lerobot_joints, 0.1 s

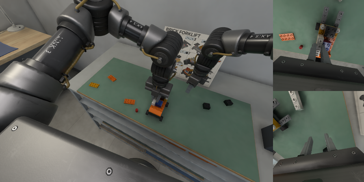R joints 108 8 -127 79 -59 24 -83, 598 -129 100, 0 1 -100, 91 -42 0, 38. L joints 107 4 -110 106 -68 11 3, 455 39 115, 0 0 -100, -15 -99 0, 14. Torso joints 775. Base. Head 19 52. Camera 120 25 584, 59 20 -78, 33 -94 0
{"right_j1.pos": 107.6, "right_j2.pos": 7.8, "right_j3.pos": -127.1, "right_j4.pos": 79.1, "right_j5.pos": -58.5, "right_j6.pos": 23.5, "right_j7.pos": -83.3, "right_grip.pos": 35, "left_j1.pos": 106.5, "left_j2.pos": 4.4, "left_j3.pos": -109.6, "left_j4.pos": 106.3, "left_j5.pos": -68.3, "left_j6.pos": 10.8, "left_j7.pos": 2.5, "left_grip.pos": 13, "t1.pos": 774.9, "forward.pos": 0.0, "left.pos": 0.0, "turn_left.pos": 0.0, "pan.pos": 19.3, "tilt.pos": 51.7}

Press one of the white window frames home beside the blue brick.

{"right_j1.pos": 107.6, "right_j2.pos": 7.7, "right_j3.pos": -127.2, "right_j4.pos": 78.6, "right_j5.pos": -58.5, "right_j6.pos": 23.8, "right_j7.pos": -83.5, "right_grip.pos": 35, "left_j1.pos": 105.7, "left_j2.pos": 4.3, "left_j3.pos": -110.0, "left_j4.pos": 105.8, "left_j5.pos": -68.0, "left_j6.pos": 10.6, "left_j7.pos": 2.0, "left_grip.pos": 0, "t1.pos": 774.3, "forward.pos": 0.0, "left.pos": 0.0, "turn_left.pos": 0.0, "pan.pos": 19.2, "tilt.pos": 51.7}
